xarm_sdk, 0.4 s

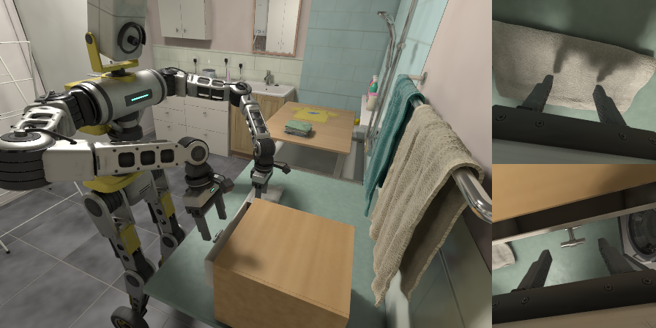R 490 -199 1001, 26 -1 -97, -1 -100 1, 74. L 507 144 867, 0 0 -100, -1 -100 0, 64. Base. Camera 735 -628 1466, -31 81 -50, 92 38 4
right.set_servo_cartesian([490.4, -199.3, 1000.7, 179.6, -15.1, -0.4])
right.set_gripper_position(573)
left.set_servo_cartesian([507.2, 144.4, 867.4, 179.9, 0.0, -0.3])
left.set_gripper_position(495)
base.move(0.0, 0.0, 0.0)

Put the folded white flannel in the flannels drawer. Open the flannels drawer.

right.set_servo_cartesian([496.1, -200.9, 972.1, 180.3, -15.2, -0.6])
left.set_servo_cartesian([507.5, 139.7, 834.9, 180.0, 0.0, -0.3])
